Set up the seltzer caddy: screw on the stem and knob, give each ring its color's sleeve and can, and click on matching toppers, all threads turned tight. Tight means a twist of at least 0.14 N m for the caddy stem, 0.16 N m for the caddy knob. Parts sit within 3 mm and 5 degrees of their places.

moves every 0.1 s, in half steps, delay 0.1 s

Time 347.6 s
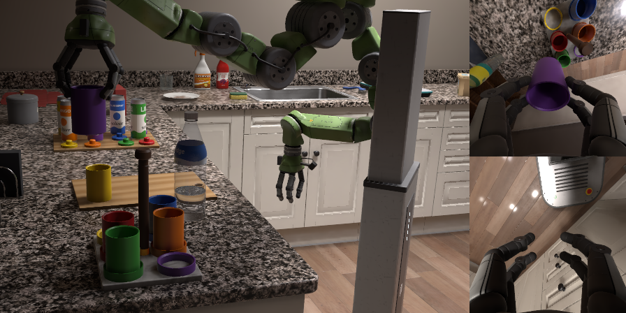C515 R553662738500600500449500414040t518472647i518528646m482528646r482472646e623589706 L431546540499597475600500496051t519534646i518467646m482466646r482535646e491519593

L623532462500494500500
L619552486
L610572500
L588598510500502498500
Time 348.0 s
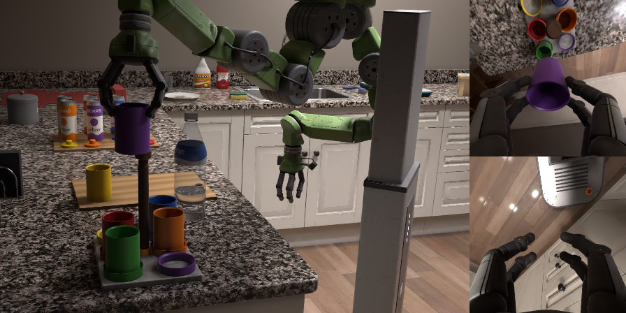C515 R553662738500600501449500414040t518472647i518528646m482528646r482472646e623589706 L455553530499597475600501500051t519534646i518467646m482466646r482535646e507529591

L566616514502506498500
L546626513503508496500
L535630511500512498500
L523628508500512498500
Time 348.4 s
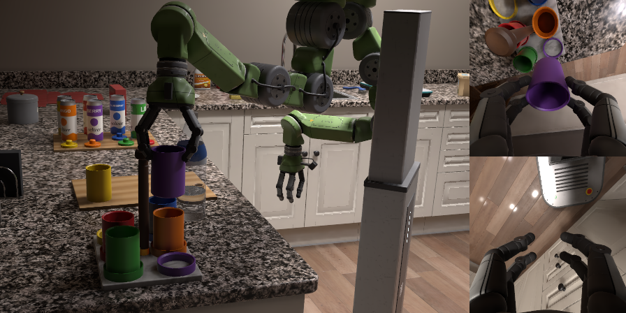C515 R553662738500600500449500414040t518472647i518528646m482528646r482472646e623589706 L471580532499597475600500495051t519534646i518467646m482466646r482535646e521554599

L515622507500512498500
L507596505500510500500
L505568505500508500500
L504534503
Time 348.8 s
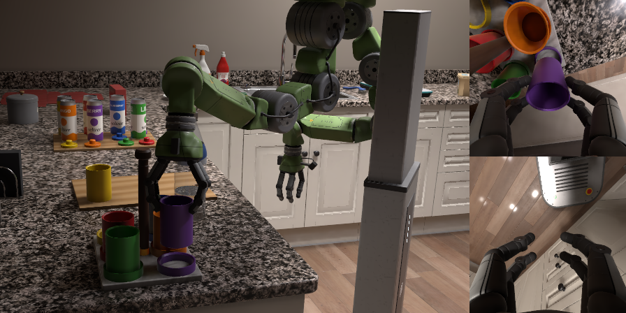C515 R553662738500600500449500414040t518472647i518528646m482528646r482472646e623589706 L474603533497597476599500487051t519534646i518467646m482466646r482535646e526565603

L502512502500502500500
L502498502
hold
L502500502i501514497m501514497r501484497
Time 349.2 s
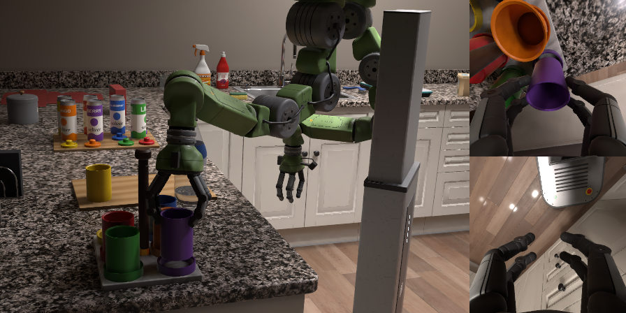C515 R553662738500600500449500414040t518472647i518528646m482528646r482472646e623589706 L474606533497597476599500486051t519534646i518467646m482466646r482535646e526566603

L502516502i501514497m501514497r501484497
L499532504i501514497m501514497r501484497
L501534504i501514497m501514497r501484497
L501526504i501514497m501514497r501484497
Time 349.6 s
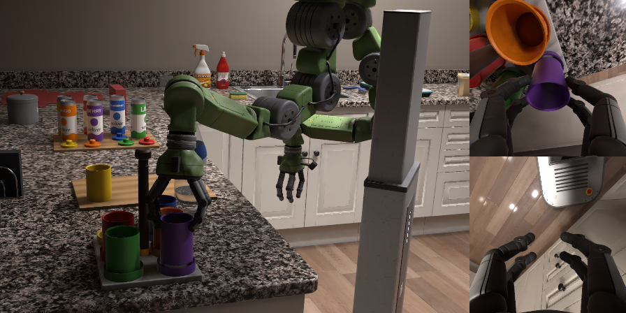C515 R553662738500600500449500414040t518472647i518528646m482528646r482472646e623589706 L474610533497597476599500486051t519534646i518467646m482466646r482535646e526568603

L502514502500500502500i501514497m501514497r501484497
Li501514497m501514497r501484497
Li501514497m501514497r501484497
Li501514497m501514497r501484497
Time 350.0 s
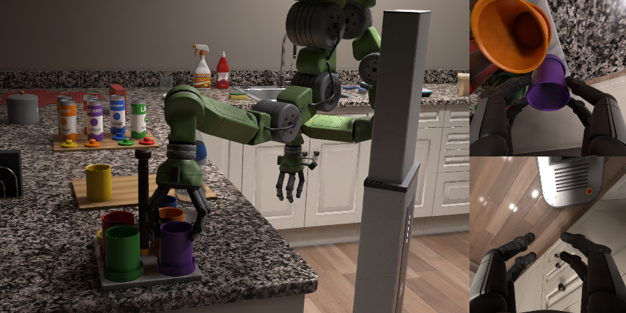C515 R553662738500600500449500414040t518472647i518528646m482528646r482472646e623589706 L474614533496597476599500486051t519534646i518467646m482466646r482535646e527569604

Li501514497m501514497r501484497
Li502514497m502514497r502484497
Li502514497m502514497r502484497
L501496504i502514497m502514497r502484497
Li502514497m502514497r502484497
Li502514497m502514497r502484497
L502498502i502514497m502514497r502484497
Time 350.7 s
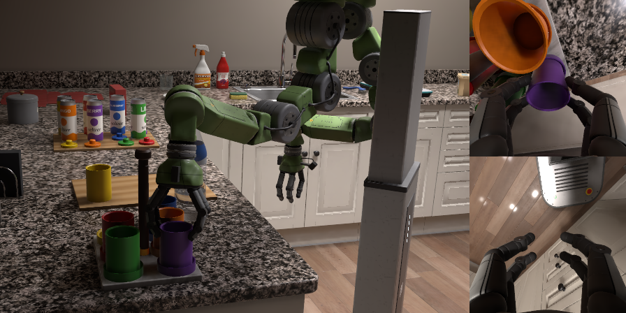C515 R553662738500600500449500414040t518472647i518528646m482528646r482472646e623589706 L474614534496597476599500486052t519534646i518466646m482465646r482536646e527569604

Li502514497m502514497r502484497
Lt500495499i501507499m501507499r501492499
L502498502t500499500i500501500m500501500r500499500
Lt500501500i500499500m500499500r500501500
Lt500502500i500499500m500499500r500501500
Lt500502500i500498500m500498500r500502500
Lt500503500i500497500m500497500r500502500
Lt500507500i500492500m500492500r500508500
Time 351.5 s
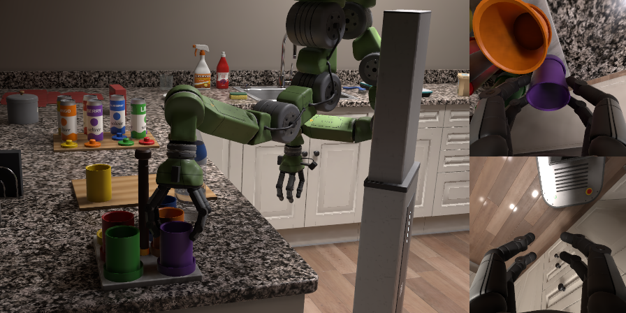C515 R553662738500600500449500414040t518472647i518528646m482528646r482472646e623589706 L474614534496597476599500486056t519537646i518464646m482463646r482538646e527569604

Li500492500
Lr500504500
hold
Lr500499500
hold
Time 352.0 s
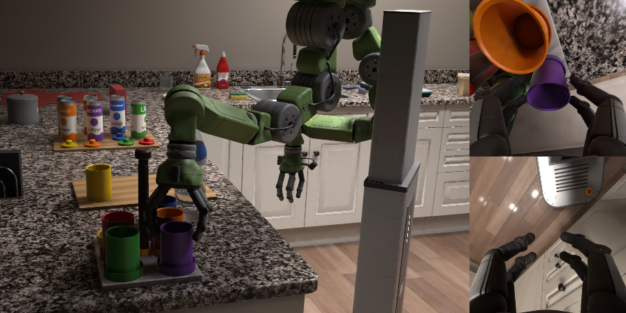C515 R553662738500600500449500414040t518472647i518528646m482528646r482472646e623589706 L473614534496597476599500486071t519543646i518456646m482456646r482545646e527569604

L502482502
L502452502
L500418500498500500500
L500390500498498500500
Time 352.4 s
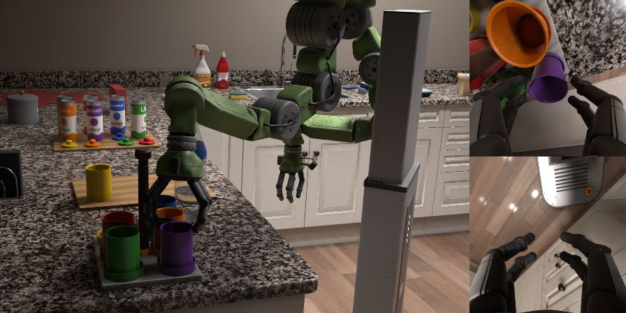C515 R553662738500600500449500414040t518472647i518528646m482528646r482472646e623589706 L473605534496597476599500486071t519543646i518456646m482456646r482544647e526566603

L496372499496494501500
L493366497494492501500
L487366493494492501500
L481364490494492501500
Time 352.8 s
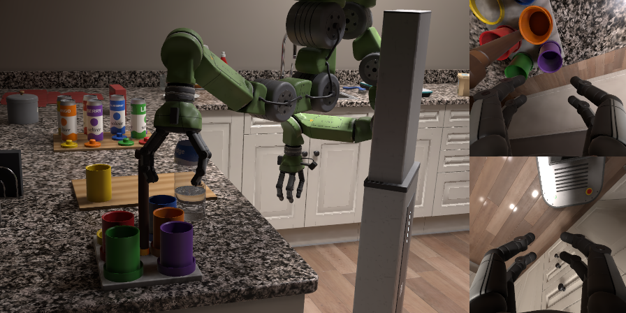C515 R553662738500600500449500414040t518472647i518528646m482528646r482472646e623589706 L472581533497596472599500490071t519543646i518456646m482456646r482544647e523556601

L476366487494492499500
L468368484492494500500
L457376480492496500500
L445380478492496500500
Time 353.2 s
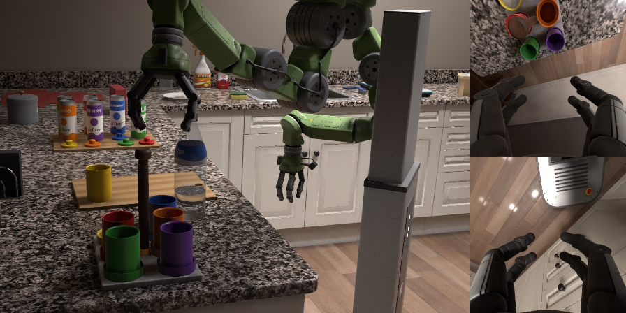C515 R553662738500600500449500414040t518472647i518528646m482528646r482472646e623589706 L466554529498594467600500495071t519543646i518456646m482456646r482544647e516537596

L429390475492496500500
L413404474491500502500
L398424479491502502500
L384446489489506502500
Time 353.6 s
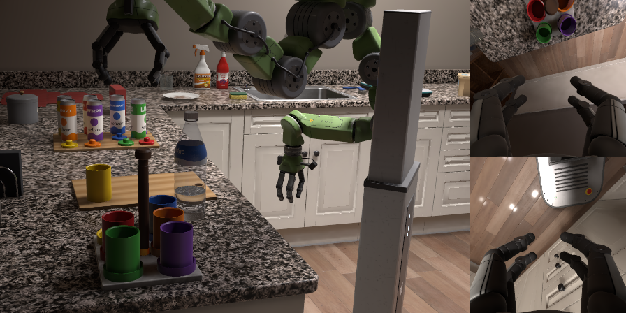C515 R553662738500600500449500414040t518472647i518528646m482528646r482472646e623589706 L447531523499593463600499496071t519543646i518456646m482456646r482544647e499512588

L378468512489508502500
L384486541489512504500e433478520
L404498576491514504500e450506541
Re498498502 L432506605491514504500e469534559
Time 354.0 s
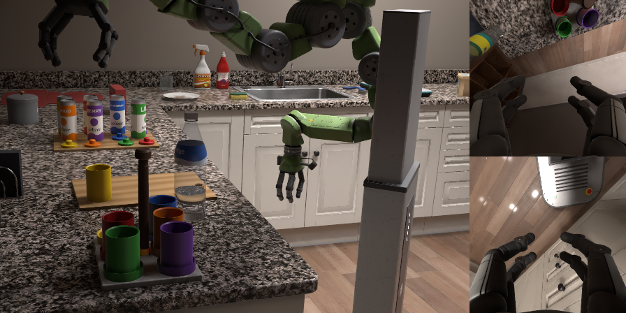C515 R553662737500600500449500414040t518472647i518528646m482528646r482472646e623589706 L425526528497591458600499491071t519543646i518456646m482456646r482544647e488504589

Re498500502 L462510625491514502500e490544573
L487510634491514502500
L505508635493512503500
L515506635494512501500
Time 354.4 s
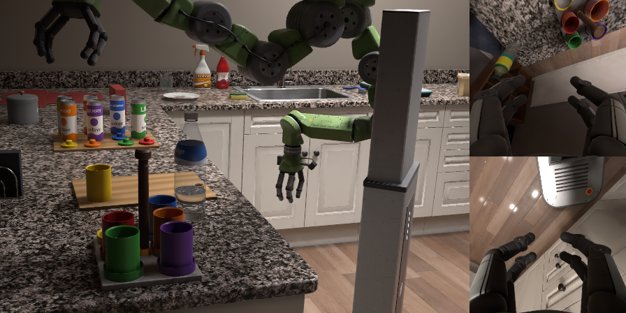C515 R553662738500600500449500414040t518472647i518528646m482528646r482472646e623588706 L418528557490587452598501480071t519543646i518456646m482456646r482544647e486515608

L520502634496512499500
L522496634496512499500
L518488634496514501500
L513480635496516501500
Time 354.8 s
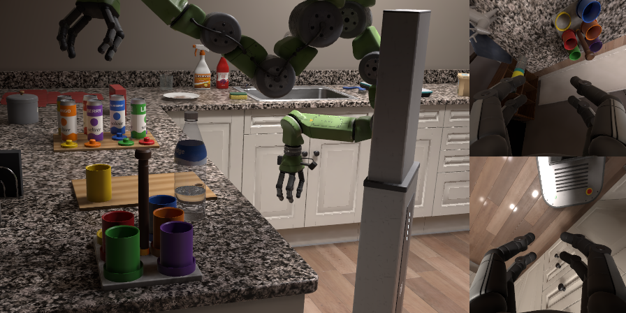C515 R553662738500600501449500414040t518472647i518528646m482528646r482472646e623588706 L421528585484585450596501470071t519543646i518456646m482456646r482544647e493519624

L506470633496516499500e513488563
L496466631496518499500
L485468625496518501500
L480474620498518502500
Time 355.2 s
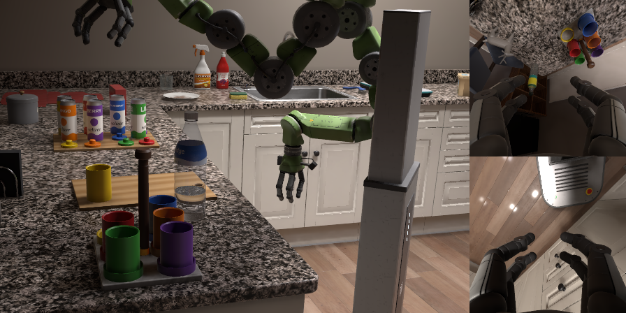C515 R553662738500600500449500414040t518472647i518528646m482528646r482472646e623588706 L420522609478583449592500460071t519543646i518456646m482456646r482544647e495517634

L478500606498514502500
L480538588498510502500
L481578568498506502500
L487608550497504504500
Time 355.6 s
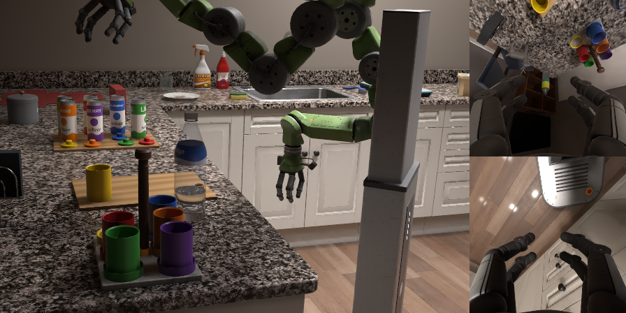C515 R553662738500600500449500414040t518472647i518528646m482528646r482472646e623588706 L415525630472582449588500452071t519543646i518456646m482456646r482544647e494516645

L491626535495500503500
L496632524495496503500
L497632518
L497632514
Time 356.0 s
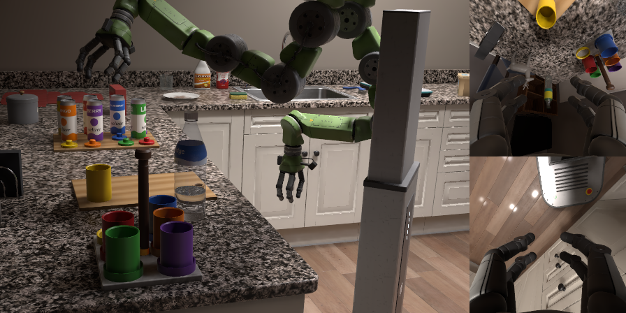C515 R553662738500600500449500414040t518472647i518528646m482528646r482472646e623588706 L413552637471579446588500453071t519543646i518456646m482456646r482544647e496534649

L499632508
L501634506
L501630504
L502626502
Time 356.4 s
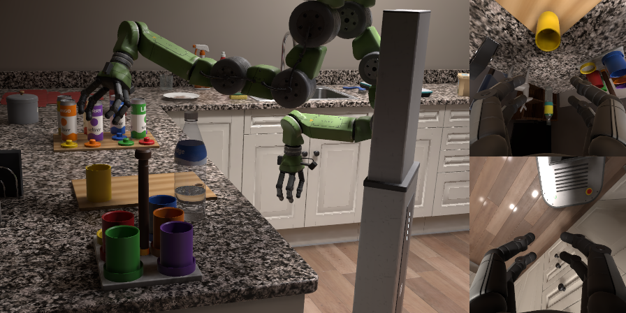C515 R553662738500600500449500414040t518472647i518528646m482528646r482472646e623588706 L412580639471579446588500453071t519543646i518456646m482456646r482544647e500548648

L502608500
L502584500
L502550500
L504520501
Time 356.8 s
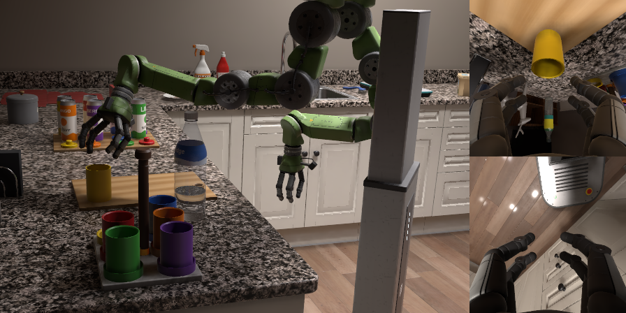C515 R553662738500600500449500414040t518472647i518528646m482528646r482472646e623588706 L412602640471579446588500453071t519543646i518456646m482456646r482544647e503559648

hold
L502498500
hold
L500508498
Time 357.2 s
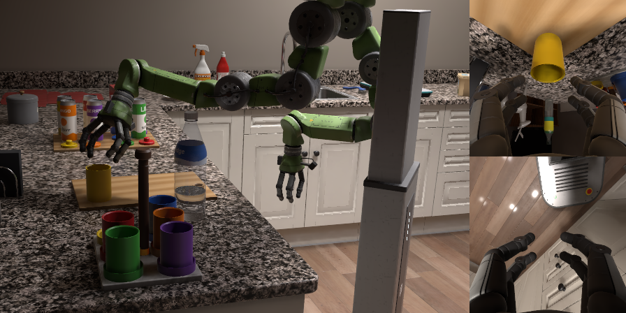C515 R553662738500600500449500414040t518472647i518528646m482528646r482472646e623588706 L412603640471579446588500453071t519543646i518456646m482456646r482544647e503559647

L497526495500502500500
L497544493
L501552496
L502548498
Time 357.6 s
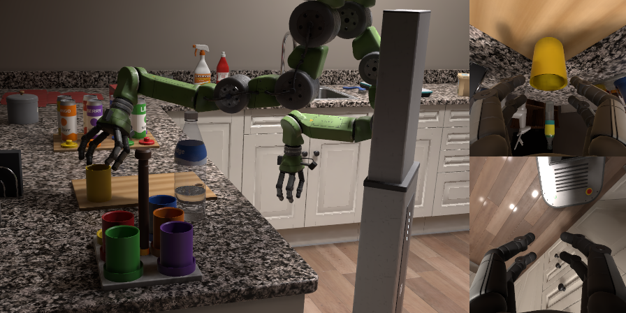C515 R553662738500600500449500414040t518472647i518528646m482528646r482472646e623588706 L412611639471579447588500452071t519543646i518456646m482456646r482544647e503561647

L502538500
L502524500
hold
hold
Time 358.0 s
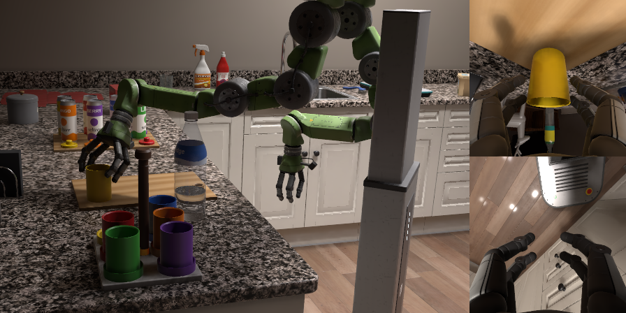C515 R553662738500600500449500414040t518472647i518528646m482528646r482472646e623588706 L412617639471579447588500452071t519543646i518456646m482456646r482544647e503563647

hold
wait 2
L502500498
hold
hold
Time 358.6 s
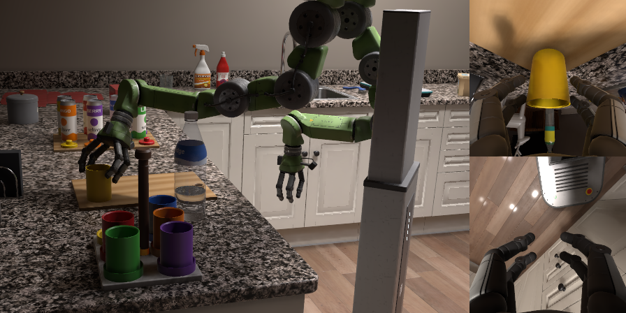C515 R553662738500600500449500414040t518472647i518528646m482528646r482472646e623588706 L412617639471579447588500452071t519543646i518456646m482456646r482544647e503563647

L502498498
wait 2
Lt500497500i500503500m500503500r500497500
Lt500491500i500509500m500509500r500491500
Lt500488500i500512500m500512500r500488500
Lt500488500i500512500m500512500r500488500
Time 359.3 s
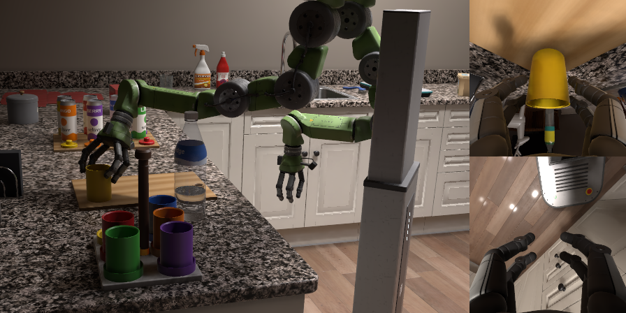C515 R553662738500600500449500414040t518472647i518528646m482528646r482472646e623588706 L412617639471579447588500452060t519538646i518461646m482461646r482539647e503563647

Lt500499500i500503500m500503500r500498500
Lt500495498i500510498m500510498r500492498
Lt500490498i500517497m500517497r500485497
Lt500489498i500517497r500484497
hold
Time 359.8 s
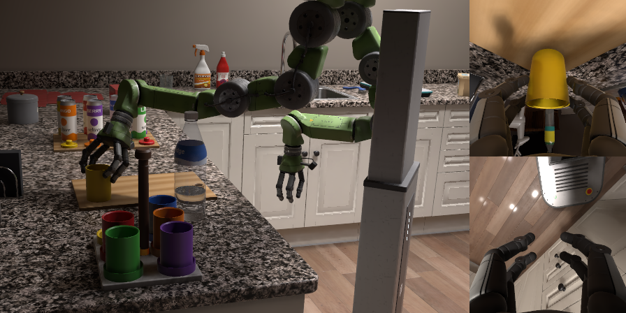C515 R553662738500600500449500414040t518472647i518528646m482528646r482472646e623588706 L412617639471579447588500452056t519536646i518464646m482464646r482536646e503563647

hold
L504482501i500515497m500515497
L510462502
L529444507498502502500
